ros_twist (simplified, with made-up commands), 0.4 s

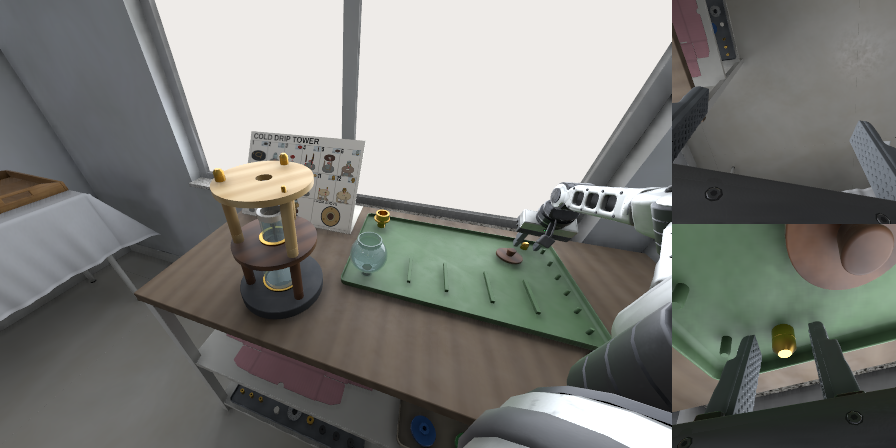R 284 -801 26, 20 -31 -93, 83 56 -1, 38. L 308 274 470, 0 -1 -100, -34 94 -1, 110. Base. Head -31 35. Camera 116 -45 463, 71 -42 -57, -51 -86 0

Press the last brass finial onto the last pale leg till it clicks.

right_twist: {linear: {x: 0.002, y: -0.004, z: -0.008}, angular: {x: 0.00, y: 0.00, z: 0.00}}
right_gripper: {position: 0.038}
left_twist: {linear: {x: 0.000, y: 0.000, z: 0.000}, angular: {x: 0.00, y: 0.00, z: 0.00}}
left_gripper: {position: 0.110}
cmd_vel: {linear: {x: 0.000, y: 0.000}, angular: {z: 0.000}}
head: {pan: 0.00, tilt: 0.00}
